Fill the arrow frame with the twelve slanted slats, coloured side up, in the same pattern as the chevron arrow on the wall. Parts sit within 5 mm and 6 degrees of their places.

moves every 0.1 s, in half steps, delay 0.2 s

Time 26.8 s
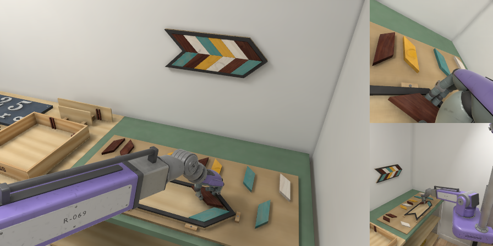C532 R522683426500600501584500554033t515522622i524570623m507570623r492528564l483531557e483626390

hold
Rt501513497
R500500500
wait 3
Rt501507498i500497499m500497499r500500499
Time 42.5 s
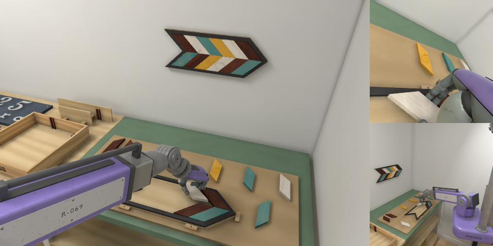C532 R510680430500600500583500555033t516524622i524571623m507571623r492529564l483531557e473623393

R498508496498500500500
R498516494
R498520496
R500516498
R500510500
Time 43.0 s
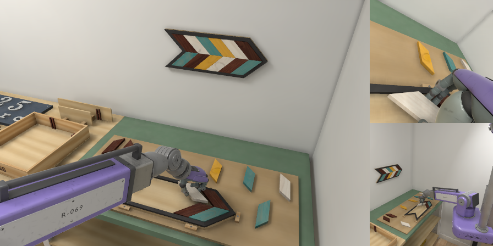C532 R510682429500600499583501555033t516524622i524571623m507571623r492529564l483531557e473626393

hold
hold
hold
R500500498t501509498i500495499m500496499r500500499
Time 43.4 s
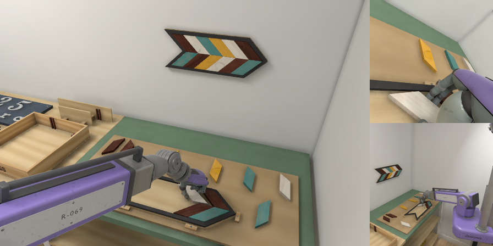C532 R510684429500600499583501555033t516523622i524571623m507571623r492529564l483531557e473627393

Rt500501500i500501500m500499500r500500501l501500500
R498500500500500498500t500499500m500501500r499500500l499500500
R498500502502502496500m500501500r500500499l499500500
R494496510506506490500t500499500i500501500m500501500r500500499l500500501
R487492520511512482500m500501500l501500500
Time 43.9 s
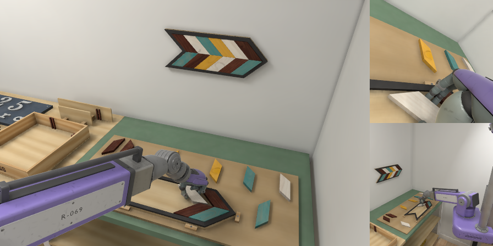C532 R509684429501600500584499555036t515521622i524572623m507573623r492529565l482531556e473627393

R481488527513516476500t500495500i500505500m500505500r500500501l501500501
R481488529515516475500t500494500i500507500m500507500r499501507l500500506
R495492520511512482500r499501506l500499507
R512496506506506490500l500501507
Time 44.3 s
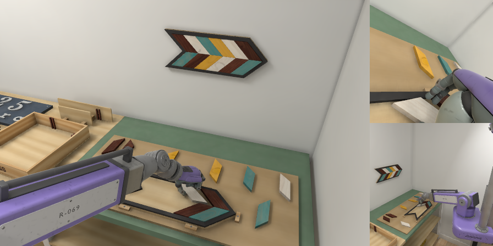C532 R507682434516599507587483546045t515518622i524577623m507577623r492529567l483531558e463630395

R528498495m499501500r500501503l500501503
R536498489r500501503l500501502
R536498489r500501503l500501503
R528500491r500501503
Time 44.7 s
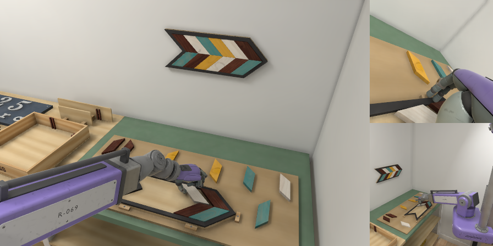C532 R512682434520598509587478543051t515514622i524580623m506580623r492530573l482531564e465631395

R514500495r500501503l500501502
Rl500501502
Rr499500502l500500504
R500498500t499502500
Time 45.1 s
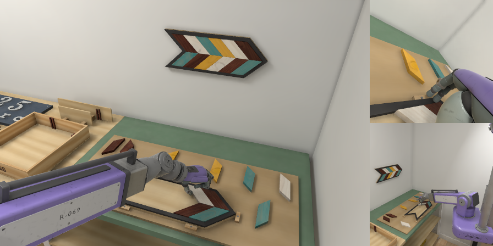C532 R515682434520598509587478543052t516514622i524580623m506580623r491531578l482532569e468631395

Rr500500501l500500502
R496498498l500500501
R490498494
R488488496500502500500t500502500
R494474500500504500500
R507464514500510502500t500499500
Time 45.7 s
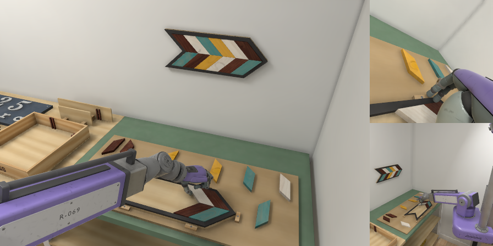C532 R514682433520598509588478543050t515515622i524580623m506580623r492531578l482532570e467630394

R519460531498520506500t500499500
R532470551498534510500
R545484572496550514500
R557504586495560516500
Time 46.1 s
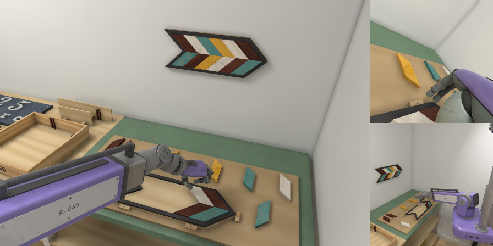C532 R517674438517598506593482531050t515515622i524580623m506580623r492531578l482532570e470624404

R561518594497564518500
R559528588499562516500
R551534578501554514500
R538532557502540510500
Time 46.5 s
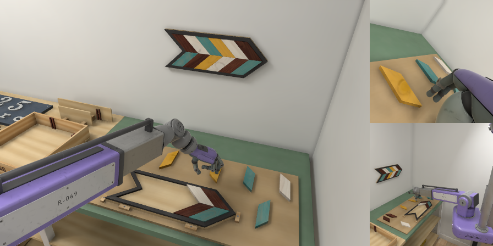C532 R527677454507600499600493494050t515515622i524580623m506580623r492531578l482532570e484624435

R523526535502526506500
R511514516502514504500
hold
hold
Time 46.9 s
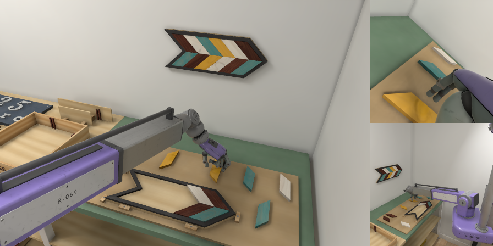C532 R534683465500600499595500468050t515515622i524580623m506580623r492531578l482532570e493628450

hold
hold
R500508500t500501500i500498500m500498500
R502518500t500505500i500495500m500495500
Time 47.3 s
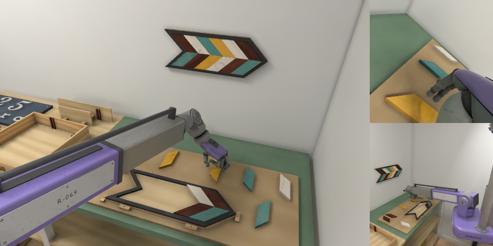C532 R534683465500600500595500467050t515515622i524580623m506580623r492531578l482532570e493628450

R502520500502500498500t500508500i500492500m500491500
R500514498t500510500i500495500m500495500
Ri500495500m500495500
R500502498t501503499i500495500m500495499r500500499
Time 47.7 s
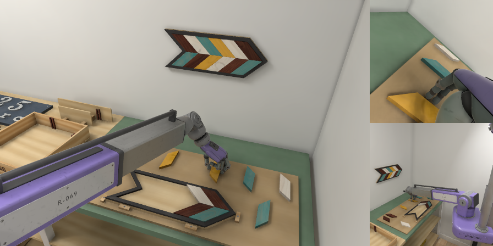C532 R534687465501600500595500467037t515522622i524573623m506573623r492531578l482532570e493631450

Rt502516494i499488498m500487496r500499496l501500497
Rt503529488i498482496m500482493l502499496
R498496498t503526490i498486497m500486495r500499496
R498490498t502526491i498485497m499485495r500499496l502499496
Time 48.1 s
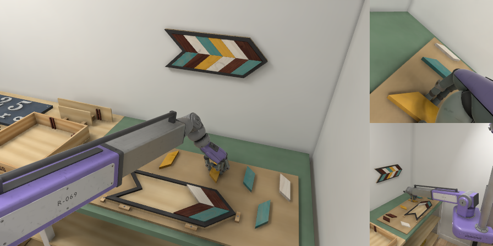C532 R534687465501600500595500467032t515523621i524570623m507570622r492531575l483531567e493632450

R492472494500496500500t502524492i498486497m499486496r500499496l501499496
R484458487500490500500t502522493i499487497m499487496r500499496l501499496
R465454471500478500500t501519494i499489498m500489497r500499496l501500496
R448462454500466500500t501516495i499491498m500491497r500499496
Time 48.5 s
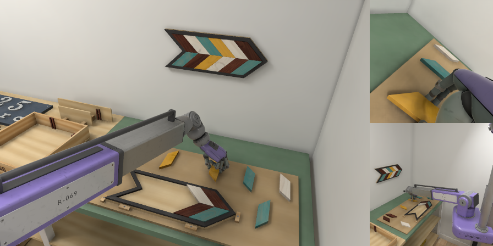C532 R532682464501600500596500472032t515522622i524569623m506569623r492529571l484530562e492628448

R424478433500450500500t501515497i499492499m500492498r500499496l500500498
R407490419500440500500t501513497i499493499r500499496l500500498
R397500410500434500500m499493498r500500496
R399502412500434502500t501512497i499494499r500500496l500501499
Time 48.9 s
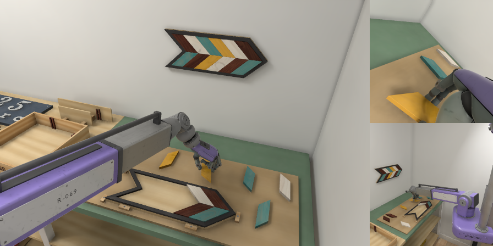C532 R516678450501600500600499507033t515521622i524569623m507569623r492528567l483530558e478623427

R411506423500442502500l500501499
R428508439500454500500t501511498m500494498r500500497
R451508458500468500500t501512497
R473506475500482502500t501514497
